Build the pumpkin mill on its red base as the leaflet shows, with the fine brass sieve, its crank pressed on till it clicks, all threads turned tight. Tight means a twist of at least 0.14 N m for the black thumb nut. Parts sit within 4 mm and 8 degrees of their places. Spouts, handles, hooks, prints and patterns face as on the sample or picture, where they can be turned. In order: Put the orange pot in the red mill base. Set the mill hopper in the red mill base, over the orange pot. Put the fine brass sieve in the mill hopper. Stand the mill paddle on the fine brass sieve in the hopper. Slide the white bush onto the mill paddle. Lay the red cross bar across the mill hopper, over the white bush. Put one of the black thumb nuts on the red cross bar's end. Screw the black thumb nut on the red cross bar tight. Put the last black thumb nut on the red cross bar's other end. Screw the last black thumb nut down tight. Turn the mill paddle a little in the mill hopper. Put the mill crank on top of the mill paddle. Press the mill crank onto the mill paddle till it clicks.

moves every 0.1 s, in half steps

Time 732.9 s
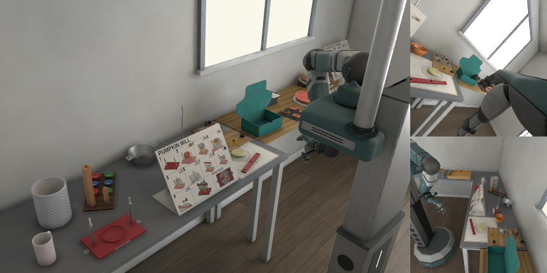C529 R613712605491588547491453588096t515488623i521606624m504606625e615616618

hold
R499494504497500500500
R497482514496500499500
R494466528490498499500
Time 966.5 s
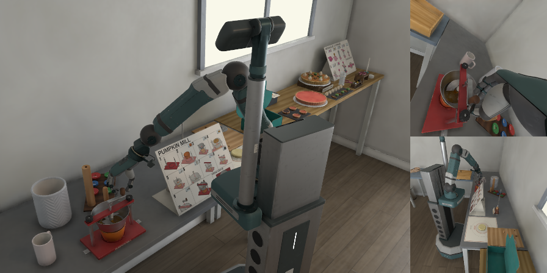C529 R431712531500600500402500480023t516531623i524571625m506567624e530610555

R500500500i500499501
hold
Rt500503500i500495500m500496500
Rt500505500i500494500
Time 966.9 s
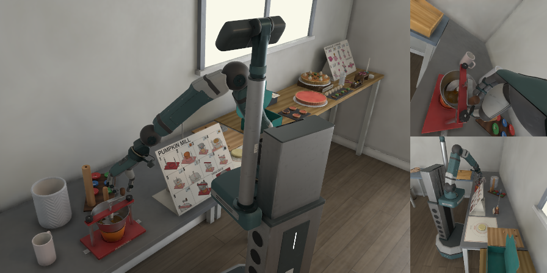C529 R431712531500600500402500480024t515527624i524567626m507567625e530610555

Ri500494500m500496500
Rt500504500i500495500m500496500
Rt500503500i500494499m500496500
Rt500503500i500494499m500496500
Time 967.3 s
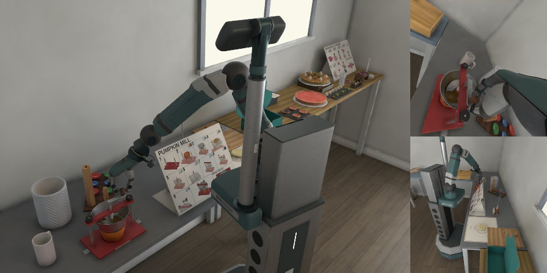C529 R431712531500600500402500480015t515531624i524561626m507562625e530610555

Rt500499500i500499500m500495500
Rm500496500
Rm500495500
Rt500501500i500498500m499500500
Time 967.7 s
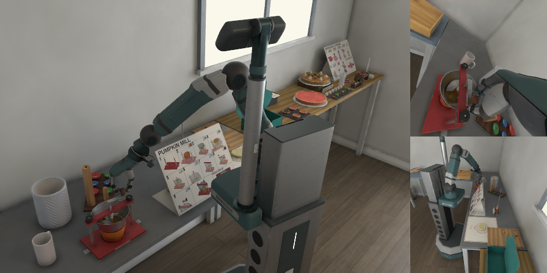C529 R431712531500600500402500480014t515530624i524561626m507558626e530610555

Rt500506499i499496499m500499499
Rt500510498i499494498m500497498
hold
R499496497i499494498m500496499
R499490495500498500500
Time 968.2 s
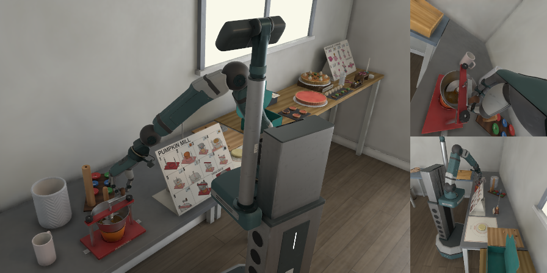C529 R431712531500600500402500480011t515532624i524560626m507557625e530610555

R500488493t501508498
R500490493
R499492497t501509497i499493498m499496498
Rt501510497m499495498
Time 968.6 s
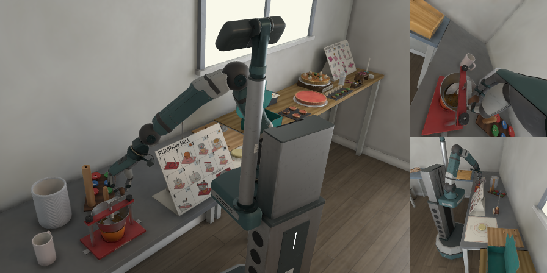C529 R430711530500600500402500479011t516533624i524561626m506557625e530610555

Rt501511497i499492498
Rt501510497i498491497m500495497
hold
R498496499
R497494498
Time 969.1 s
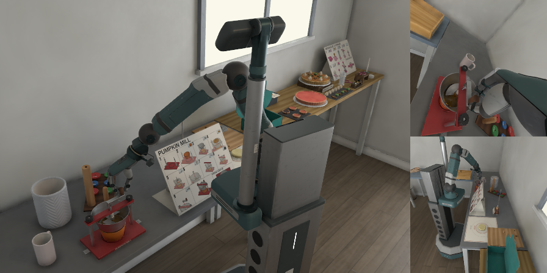C529 R430710530500600500402500479010t516533624i524561626m506557625e530610555

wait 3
Rt500505499i499496499m500498499
Rt500499500i500499500m500499500
Rt500498500i500502500m500502500
Rt500496500i500504500m500504500
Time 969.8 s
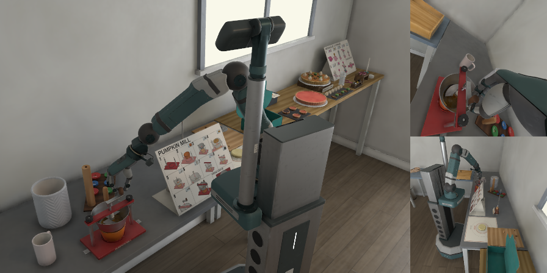C529 R430710529500600500402500479014t515532624i524563626m506559625e530610555

Rt500490500i500511499m500513500
Rt500487500i500513499m500516500
Ri500509499m500512500
Rt500495500
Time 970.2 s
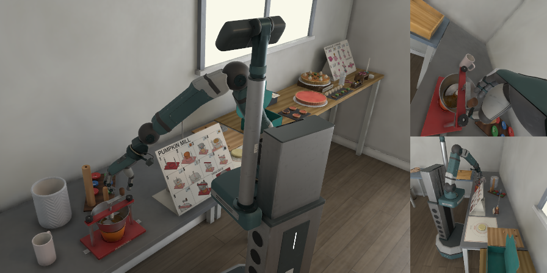C529 R430710529500600500402500479039t515520624i524575625m506574625e530610555

hold
hold
R500494500
R500480500
R508460502
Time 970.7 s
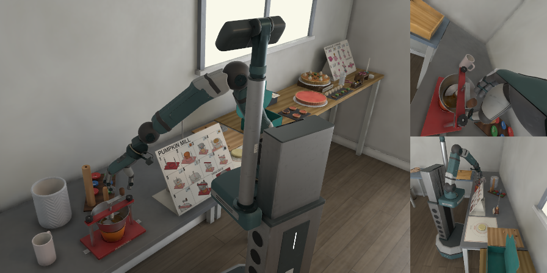C529 R430708529500600500402500479040t515519624i524575625m506574625e531610555

R520444505
R541444510
R560460516
R560478516
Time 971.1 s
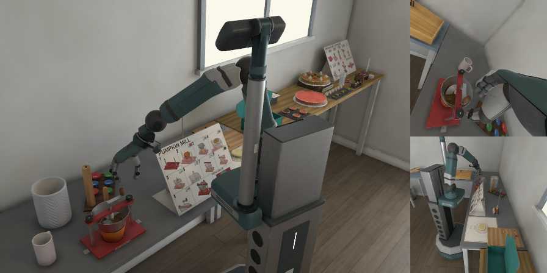C529 R438698531499600500402499479040t515519624i524575625m506574625e543606558

R545488510
R526494506
hold
hold
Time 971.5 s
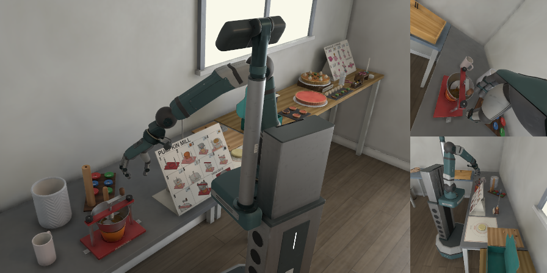C529 R445696533500600500402500479040t515519624i524575625m506574625e550604559

hold
hold
hold
hold
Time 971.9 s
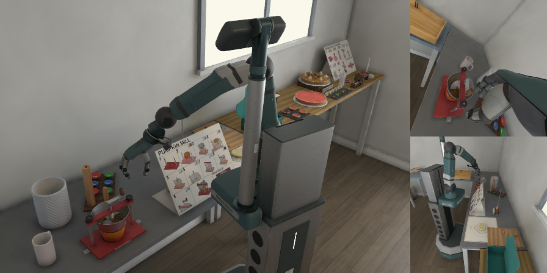C529 R444696533500600500402500479040t515519624i524575625m506574625e550604559

hold
hold
hold
hold
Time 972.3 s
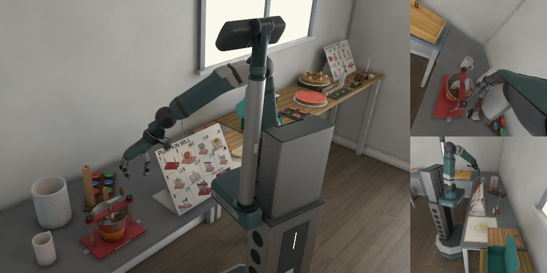C529 R444696533500600500402500479040t515519624i524575625m506574625e550604559

hold
hold
hold
hold
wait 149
done
